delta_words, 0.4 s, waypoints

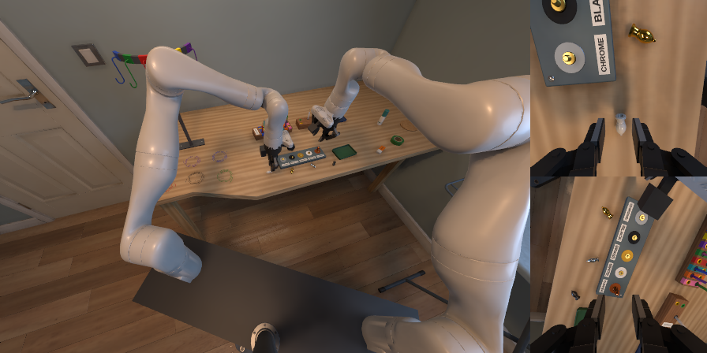R 224 511 591, -8 97 24, -59 -25 77, 30. L 32 663 553, 0 100 0, 23 0 -97, 30. Camera 717, 0 81 59, 100 0 0

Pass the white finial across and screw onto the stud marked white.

R down 1 tipaway 0 L right 4 down 28 near 2 tipaway 1 ccw 2
